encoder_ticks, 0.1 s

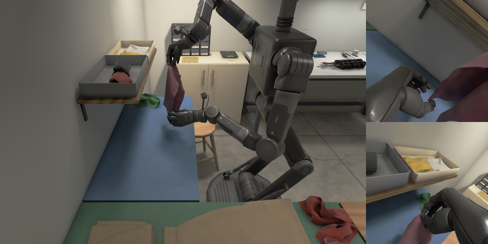R joints 128 12 -116 105 83 -90 146, 480 -54 1167, 29 10 -95, 58 -81 10, 0, tips 15 44 122, 21 57 125, 4 55 124, -12 52 122, -28 54 110. L joints 8 19 -44 107 -39 -38 139, 477 10 928, 58 -77 -27, -80 -61 0, 24, tips 15 -27 124, 21 -66 125, 4 -66 125, -13 -67 121, -28 -69 109. Torso joints 369. Base. Camera 430 1033 1538, -1 -84 -55, -100 1 0
3502,2181,733,3239,2991,1028,3704,0,15,44,122,21,57,125,4,55,124,-12,52,122,-28,54,110,2139,2264,1544,3262,1609,1610,3632,24,15,-27,124,21,-66,125,4,-66,125,-13,-67,121,-28,-69,109,369,0,0,2048

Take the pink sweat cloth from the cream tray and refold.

3502,2181,733,3240,2991,1028,3704,0,17,50,120,21,50,122,4,54,124,-13,52,122,-28,54,110,2152,2240,1541,3236,1606,1613,3627,24,15,-27,124,21,-66,125,4,-67,125,-13,-67,121,-27,-68,109,369,0,0,2048
